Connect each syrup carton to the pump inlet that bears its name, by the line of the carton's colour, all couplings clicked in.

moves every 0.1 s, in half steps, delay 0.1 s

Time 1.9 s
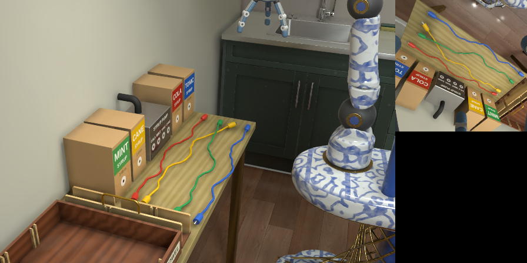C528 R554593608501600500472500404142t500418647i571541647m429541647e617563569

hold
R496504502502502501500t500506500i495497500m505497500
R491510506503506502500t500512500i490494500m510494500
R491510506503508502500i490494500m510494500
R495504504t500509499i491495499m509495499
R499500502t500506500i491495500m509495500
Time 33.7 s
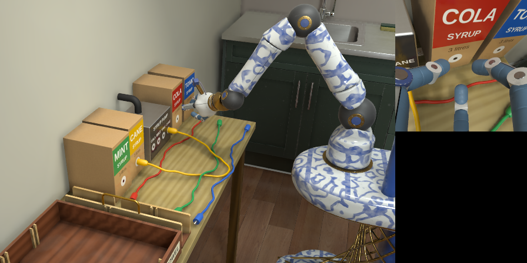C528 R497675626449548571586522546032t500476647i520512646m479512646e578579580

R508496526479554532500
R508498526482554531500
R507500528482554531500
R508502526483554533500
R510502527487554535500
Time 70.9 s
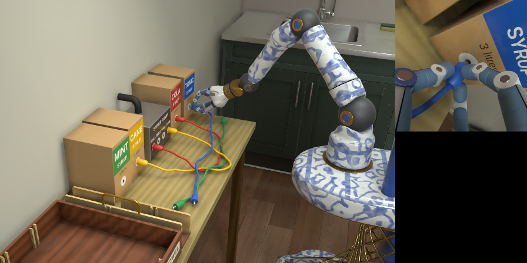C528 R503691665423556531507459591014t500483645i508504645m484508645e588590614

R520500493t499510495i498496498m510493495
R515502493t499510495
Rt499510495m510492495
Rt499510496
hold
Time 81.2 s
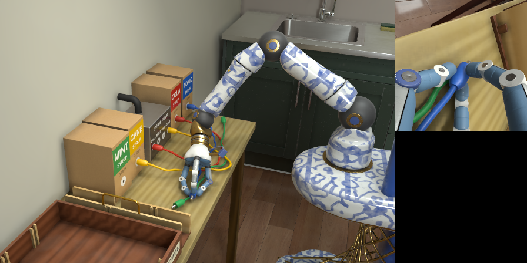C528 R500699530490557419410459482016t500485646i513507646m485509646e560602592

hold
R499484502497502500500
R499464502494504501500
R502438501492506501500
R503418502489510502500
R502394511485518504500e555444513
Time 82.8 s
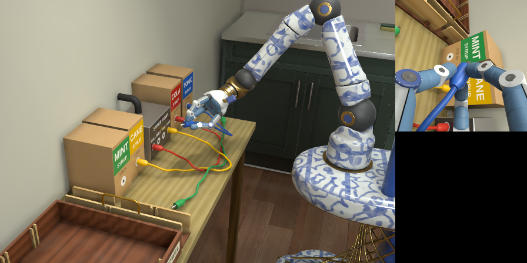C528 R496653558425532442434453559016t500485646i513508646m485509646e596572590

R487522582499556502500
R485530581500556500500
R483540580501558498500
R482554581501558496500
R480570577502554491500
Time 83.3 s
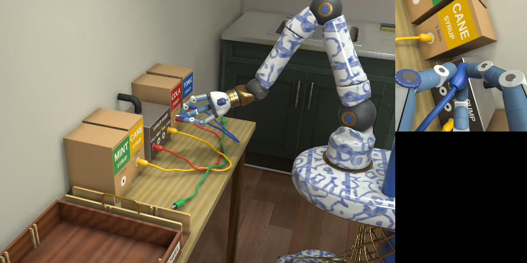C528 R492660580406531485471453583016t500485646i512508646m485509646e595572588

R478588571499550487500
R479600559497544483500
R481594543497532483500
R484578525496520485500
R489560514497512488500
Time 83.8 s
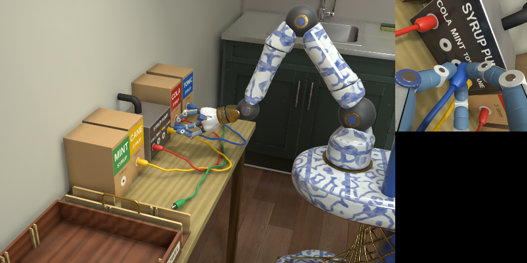C528 R487682598412541521500455589016t500485646i512508646m485509646e578582591

R493544510497508490500
R495522504
R497508500
R500500500
R500500500501500498500
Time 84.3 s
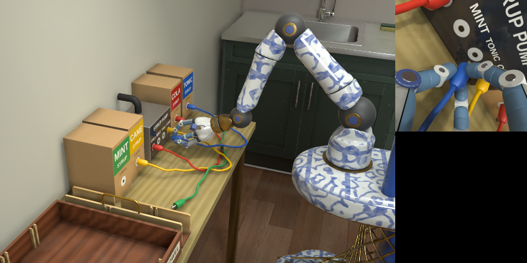C528 R485692601416548526503457590016t500485646i512508646m485509646e572588591

hold
hold
R493498502499500502500
R488498506500500503500
R485500507
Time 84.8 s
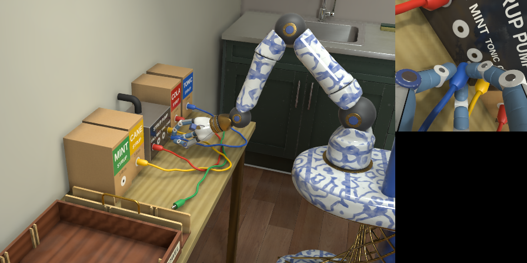C528 R485692601416548526503456590016t500485646i512508646m485509646e571588591

R486500505500500503500
R484498505t500515493i483490489m519489489
R484498505
R484500505
R485498507
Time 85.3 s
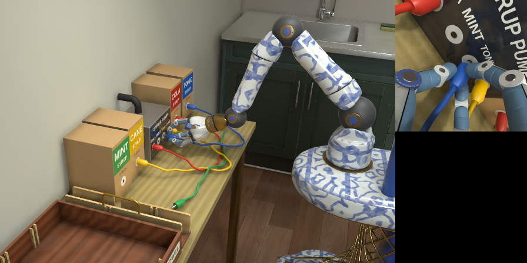C528 R481692603415546526504456590015t500485646i512508646m485509646e570590592

hold
R493500502
hold
hold
R488500506
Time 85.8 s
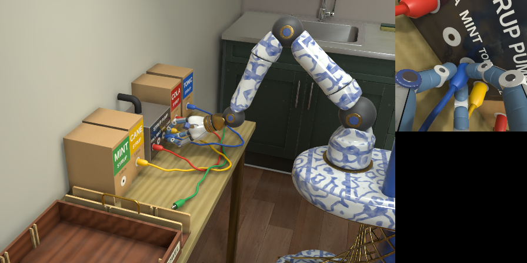C528 R480692603415546527504456590015t500485646i512508646m485509646e570590592

R482500507
R480498507
R478498509
R474498511
R473500513
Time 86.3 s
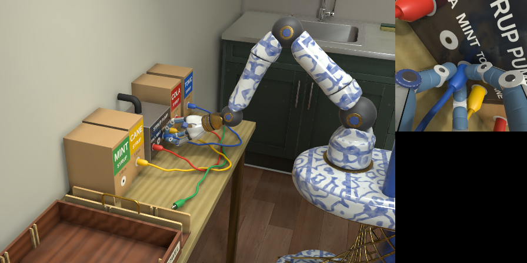C528 R478692603416547526504456590015t500485646i510507645m483507646e569591592

R473500513
R477500511
R486502509
R494502505
R495502504
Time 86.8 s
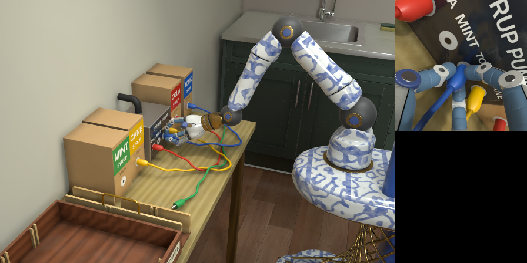C528 R478692603416547526504456590015t500485646i510507644m483506646e569591592

hold
hold
R495500506502496501500
R499500504500492503500
R502500504500492503500
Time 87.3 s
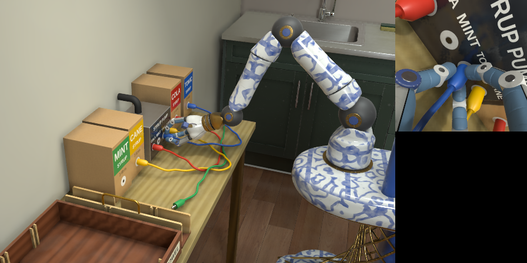C528 R478692603415546525502456590015t500485646i510508645m483507646e569590592

R503500502500492503500
hold
R500500503
R495500504
R491498506
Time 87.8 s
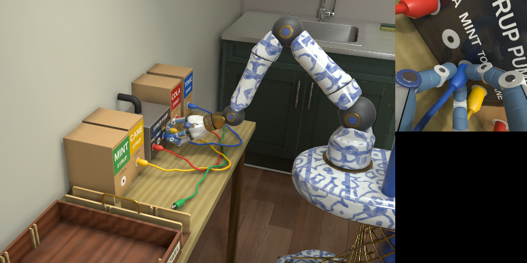C528 R478692603414545522499456590015t500485646i510508645m483508646e570591595

R487498508
R484498508
R481500509
R477500511
R473500513
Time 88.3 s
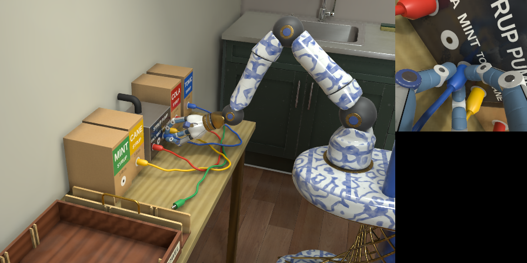C528 R478691603414546522499456590015t500485646i509508644m482506646e570591595

R471500513
hold
R481498509
R488500506
R496500502
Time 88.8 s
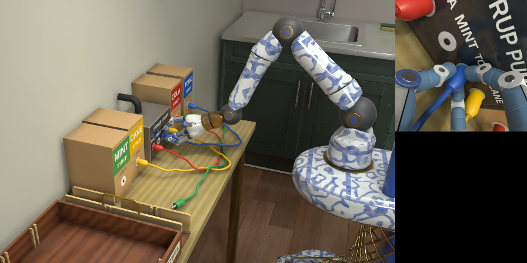C528 R477691604414546522499456590015t500485646i509507644m481505646e570591594

R498500503
hold
hold
R502500501
R507500498
hold
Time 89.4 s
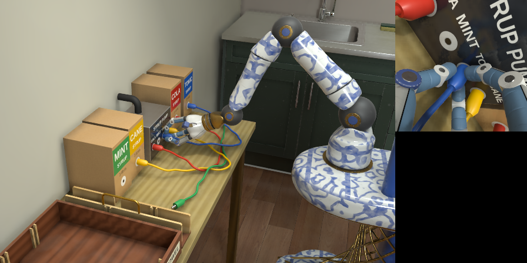C528 R477692604414545522499456590015t500485646i509508644m482507647e570591595

hold
R504498501500498500500i487489491
Rt500509495i492492494m516493492
Rt500498498i503498499m506499497
R508496499t500491500i511503501m498504499
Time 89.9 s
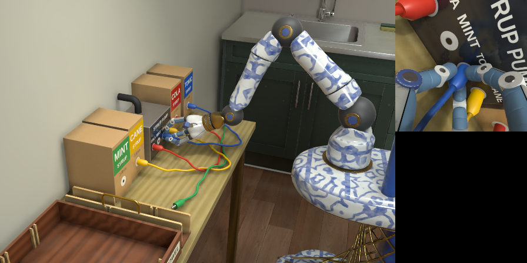C528 R477692604413545521499456590015t500485646i509509645m482508647e570591595

R512488494500498503500t500491501i512504502m497505500
R517478490501496506500t500492501m497505499
R526466482502494507500t500497501i504502501
R535456466502488507500
R537450436502476507500m501500500
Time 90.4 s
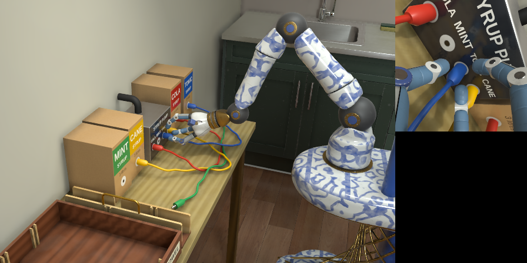C528 R481686600411542519498455589033t500475647i521512647m479513646e573588594

R539450407501462506500
R531458384500450500500
R525472372500442493500m500499500
R521486364502438487500
R517496363503436485500
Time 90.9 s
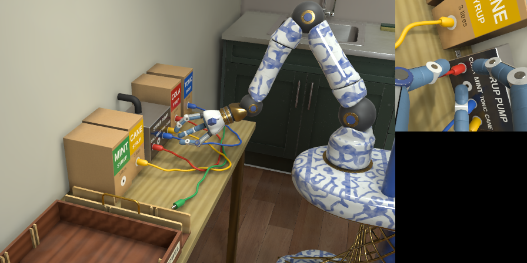C528 R490676573411542484464455581032t500476647i521512646m479512646e584579591

R515506362507436483500
R517518369509438482500
R519528377511444481500
R517534396513452482500
R515532419513464485500
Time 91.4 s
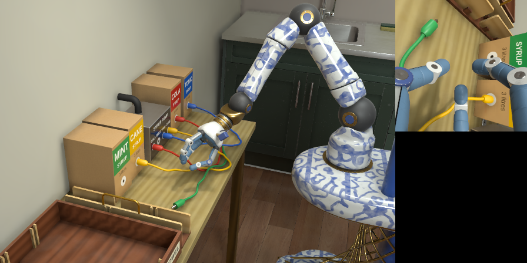C528 R495680538437557447422459548032t500476647i521512646m479512646e582581595

R510526443511474488500
R505516469
hold
hold
hold
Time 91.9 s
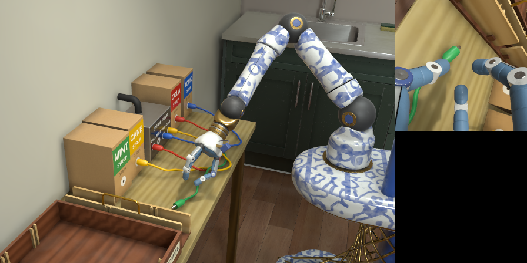C528 R497685527450564442414461532032t500476647i521512646m479512646e576590602

R490514483496502502500
R479526467494504505500
R470534460492506507500
R470538470492508507500
R478538476
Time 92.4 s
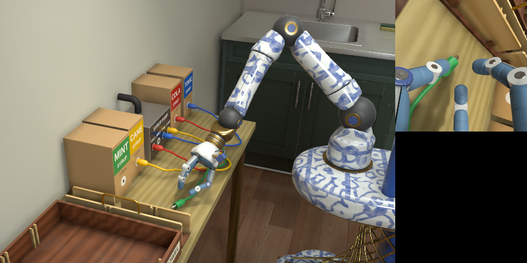C528 R493691521446560440416461537032t500476647i521512646m479512646e570590591

R486534485498504503500
R495528494
R498522499
R501516498
R500512500
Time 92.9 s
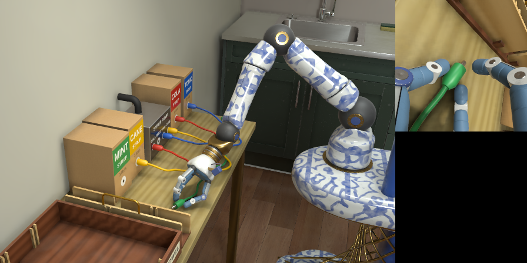C528 R490698518444557441417460539032t500476647i521512646m479512646e562595585

hold
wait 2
R500504503t500505500i496498500m504498500
R504506505
R504508508t500505500i496498500m504498500
R502506507t500505500i496498500m504497500
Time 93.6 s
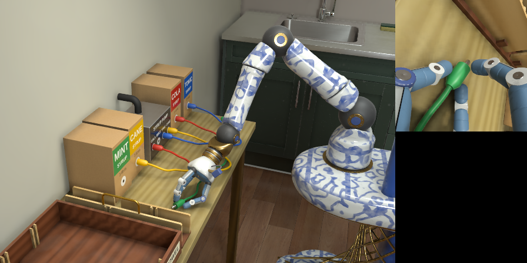C528 R490700519443557441418460540026t500481646i519511647m481511646e561596585

R502506504t500499500i496498500m499499500
Ri496498500
Ri496497500
R500504503i496497500
Ri496497500
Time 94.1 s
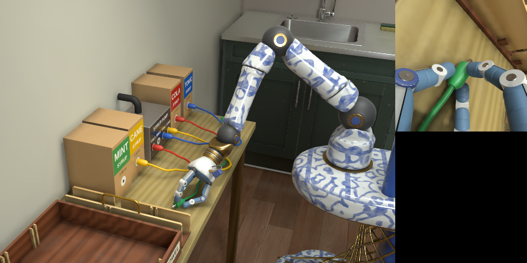C528 R491700519443557441418459540020t500483646i513508647m483512646e561596585

Rt500501500i497498498m502497499
Rt500506497i490495494m509493495
Rt500512494i484491489m516489491
Rt500513494i482490488m518488490
Rm516488490
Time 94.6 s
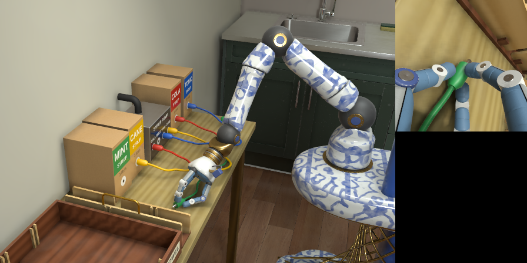C528 R491700520443557441418459540016t500484645i512506646m485511646e561596585

Rm515488491
Ri481491488
R500502500
R499492492499502502500
R494476481496502505500
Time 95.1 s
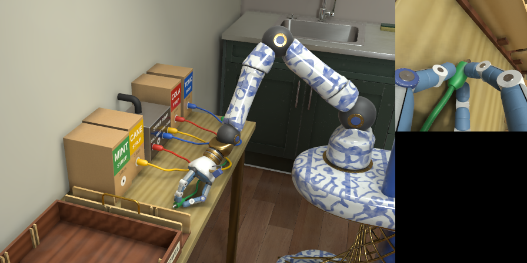C528 R491700519443557441418459540015t500484645i511506646m485511645e561596585

R489456464492502507500t500511495i487494493m512489493
R483438453490506510500t500509496i491496495m510491495
R478418439487510515500
R472402430483514520500m510491494e520462435
R467394433481522523500
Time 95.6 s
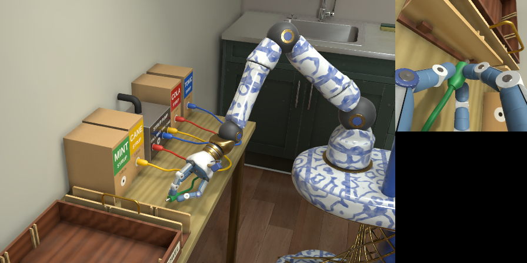C528 R486685508435546440424456548015t500484646i510505645m484511646e564591578

R462396444481532523500t500510495i490495494m512490493
R461414469485542521500t500511494i489494493m514489491
R461438496489550519500t500513494i487493492m516488490
R464468525495554514500t500513493i486492491
R467490548497556508500m516487490
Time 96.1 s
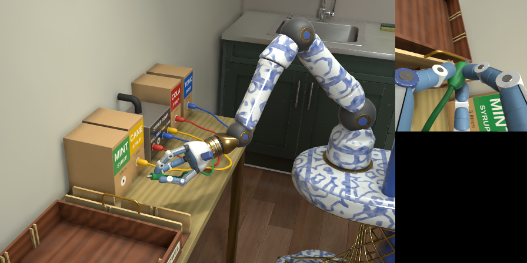C528 R475663500411525461454452575015t500484645i509505645m484510646e570584559

R471510563499558502500
R472526569501558498500
R469544569502556491500
R464556565499554484500
R464572555496548475500
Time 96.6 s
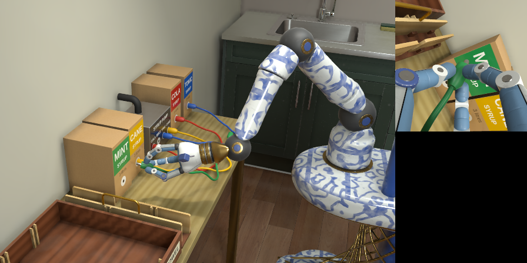C528 R467668517404527507493452588014t500484645i509505645m484510646e567587548

R465582544494540471500i487492492
R471578529493528470500
R477568518491518471500
R483552510492510477500
R488538506495506484500
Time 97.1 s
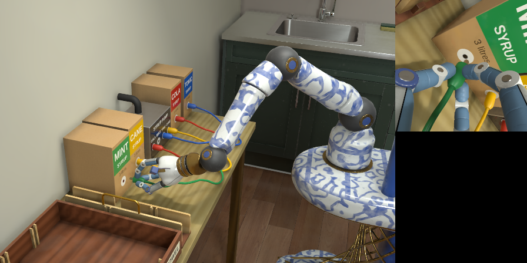C528 R460688526419550530507457590014t500484645i509505645m484510646e558600544

R493520502t499511494i490494494m513488491
R499506502t499509496i493496496m510489493
R500500500498500499500t499509496
Rt499510496
Rt499510495i494496496
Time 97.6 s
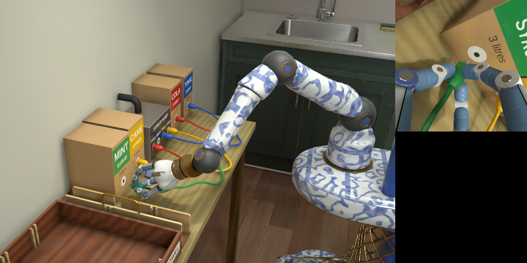C528 R458692527423555531506458591015t500483646i509505645m484509646e556603545

hold
R498498506502496504500
R493498512503494510500
R491498513504492511500
R489498512504492511500
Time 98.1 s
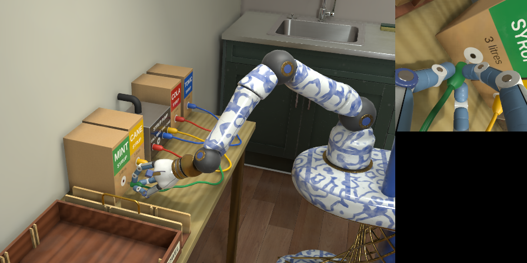C528 R457691528419552529505457590015t500483645i509505645m484509646e556603545

R488498509t499511495i495497497
R486500509500498503500
R482500507
R482498507
hold
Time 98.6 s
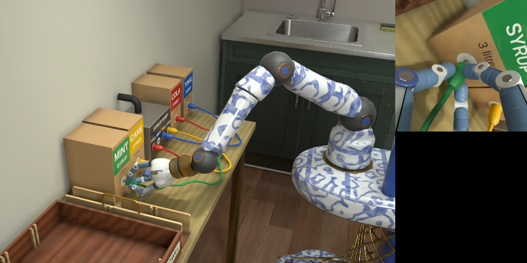C528 R454691530417548527504456590015t500483645i510505645m484509646e555604546

R495498504t499512494i494496497m512490493
Rt499513494i492495496m514489492
Rt499514493i490494495m516488491
R496498502t499515492i490493494m517487490
R492498504t499515492
R488498506t499515493
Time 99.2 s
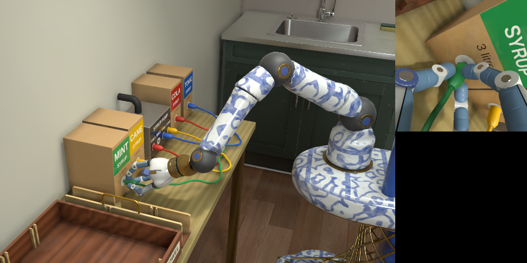C528 R453691531417548527504456590014t500484645i509504645m484509645e555605546

R485498507t499515493
R482498507t499514493
R480498510t499514493i492494495
R477498511t499515493m517488490
R477498511t499515493
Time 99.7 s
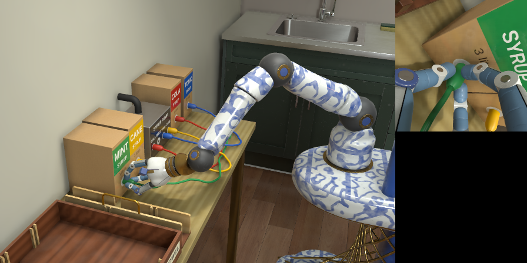C528 R451691531417549527504457590014t500484645i508504645m483509645e554605546

R477498511t499515493
R482498511t498515492i493495496
Rt498515492i494495496
R495498506t498515492
R503498502t498515492
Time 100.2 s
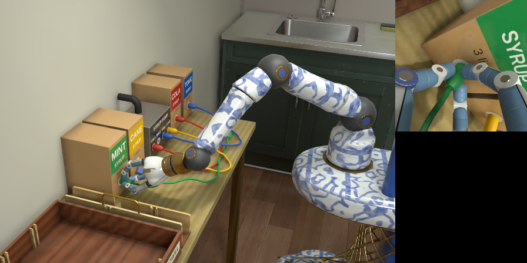C528 R449691532417549527504457590014t500483645i508504645m483508645e553606547

Rt498515492m518489489
R500498503t498515493
Rt498515493
Rt498515493m517488490
R500498503t498515492
R504498501t498515492
R507498500t498515492
Rt498515492i493495496
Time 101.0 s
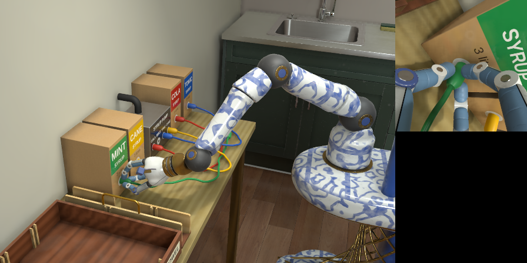C528 R449691532417548527504456590014t500483645i509504645m484509645e554606547

R506498499t499515492m517487489
Rt499515492
R506498499t499515492
Rt499512495i494496497m513490493
Rt500504498i498499499m504496498
Rt500499500i501500500m499500500
Rt500499500i501501500m499500500
R507496498t500498500i502501500m499501500
R511490498t500498499m498501499
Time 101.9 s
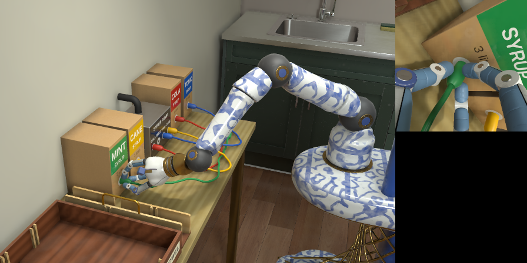C528 R450691532417548527504456590018t500481646i511504646m483510646e554606547

R518480499500502500500t500496499i504502500m497502499
R529470504500506500500
R542462514500512497500t500498500i508505500m498501500
R561456535498522496500t500500501i507505500m499500501
R578454555498532496500t500500501i506505501
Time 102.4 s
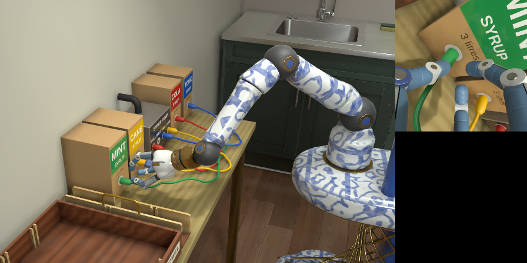C528 R457684534419549532509457590027t500477645i516508646m480512645e558599547

R589462575496542495500
R591472589498548493500t500499501
R591480599496552492500
R588486603495554494500
R586492603495554494500
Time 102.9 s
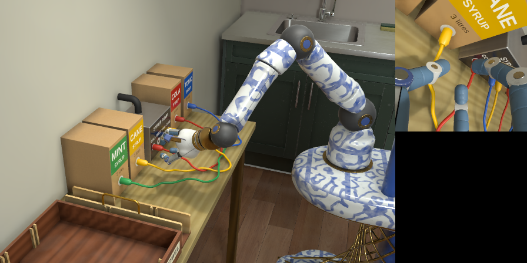C528 R481676556438553558540458582032t500476647i520511647m479512646e568586551

R584496605495554494500
R584500605494554495500
R585502607495554496500
R583508606495554496500
R586512606492554497500
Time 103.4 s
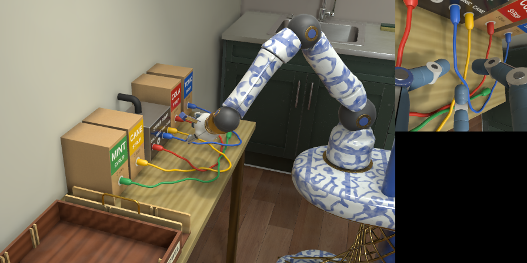C528 R504676583472558576572460557032t500476647i520511647m479512646e573581558

R587518604492554497500
R585522600494550498500
R578526590496546499500
R571528579496540499500
R555526560496530499500
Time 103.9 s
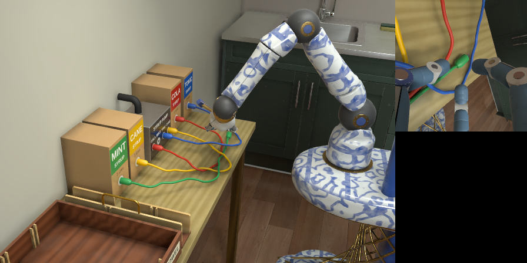C528 R526681608506563578589462524032t500476647i520511647m479512646e575579567

R540522544497522500500
R522512524497514500500
R508504509
R502498501500500500500
hold
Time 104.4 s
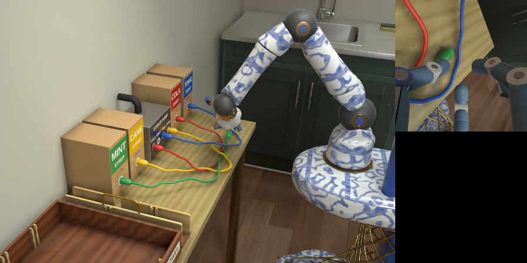C528 R534685616517565574592462512032t500476647i520511647m479512646e574580571

hold
R499516514500498500500
R500532530501494498500
R502542538501494498500
R503544537500494500500
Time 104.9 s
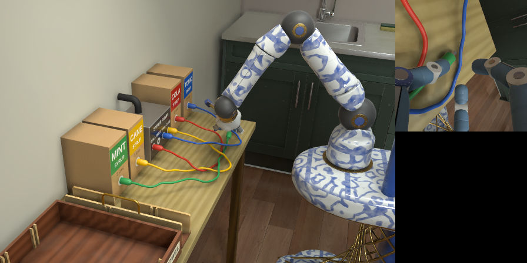C528 R534689620516564575591461514032t500476647i520511647m479512646e572582572

R501540523
R501534513
R499526504500498500500
R502518501
R507510498
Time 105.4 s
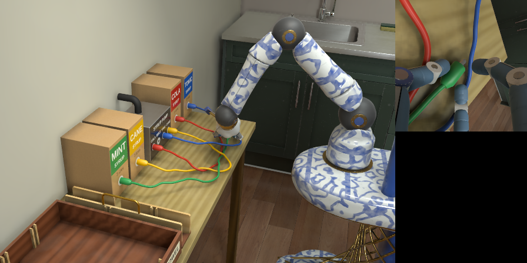C528 R534698625514564576591461516032t500476647i520511647m479512646e567587575

R512502497
R511500496
R505500496
hold
hold
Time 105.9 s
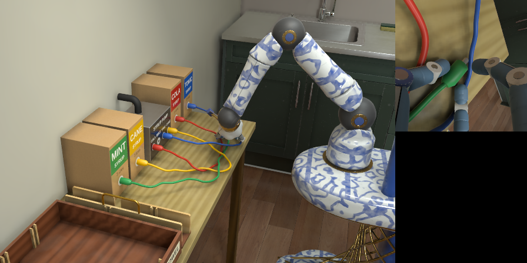C528 R536699624513564576591462517032t500476647i520511647m480512646e567587574

R498502496t500504500i497499500m502499501
R495506494t500506500i495498500m504498501
R493506492m504498500
R495506494t500506500i495497500m505497500
Rt500506500i495497500m503498500
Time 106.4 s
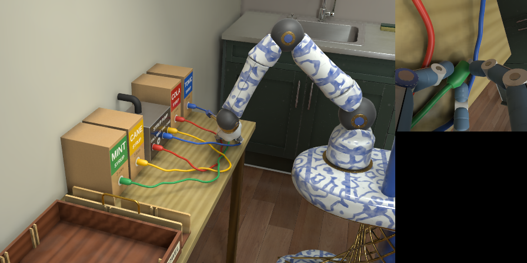C528 R535700623513564576591462516023t500482647i516510647m483511647e566588574

Rt500499500i495497500m500498500
Ri495497500m500498499
Ri495497500
Rt500508498i493496496m508493496
Rt500509497i492496495m509493496
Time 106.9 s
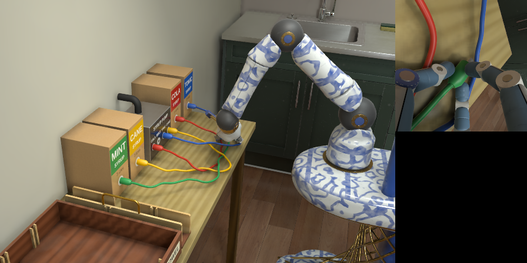C528 R535700622513564576591462516019t500482647i512507648m483511647e566588574

Rm509493496
Rt500508496i491496495m509493495
Rt500509496i490495495m510492495
Rt500510496i489494494m511491494
Ri488494493m512490493
